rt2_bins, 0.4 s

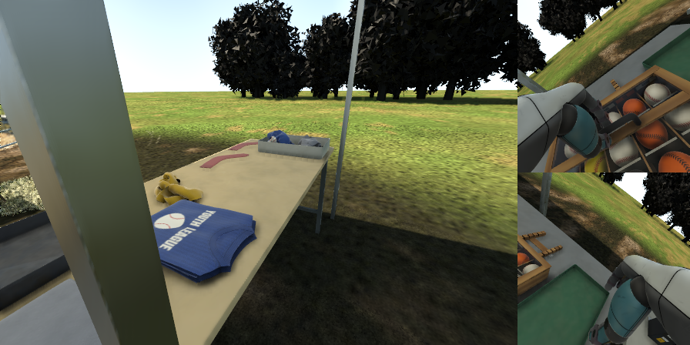R 555 -580 342, 1 0 -100, 99 -12 1, 53, tips 21 8 153, 21 108 155, 9 54 93. L 696 -144 147, 10 1 -100, -94 33 -9, 8, tips 21 -43 152, 33 -71 154, 9 -71 154. Base. Camera 2121 1805 437, -14 92 -36, 99 15 -1

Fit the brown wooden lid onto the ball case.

0 128 128 128 128 128 128 140 128 128 128 128 128 128 128 128 128 124 133 127 127 129 128 255 128 128 128 128 128 128 128 128 128 128 128 128
